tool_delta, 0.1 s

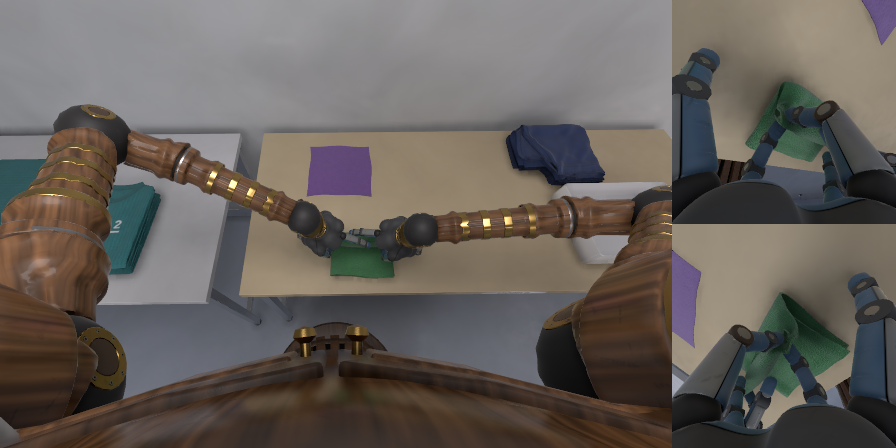R 164 831 367, -12 94 31, -27 27 -93, 4, tips 0 -14 176, 116 0 177, 0 9 173, -116 0 177. L -10 831 374, 24 95 22, 16 -26 95, 4, tips 0 15 176, 116 1 177, 0 -8 173, -116 0 177. Base. Camera 1704, 0 88 47, 100 0 0

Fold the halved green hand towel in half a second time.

R504512503504501500496t500507496i500500500m500492495r499500500 L499486503495499500496t500492495i500500500m500508495r500500500 B500500500
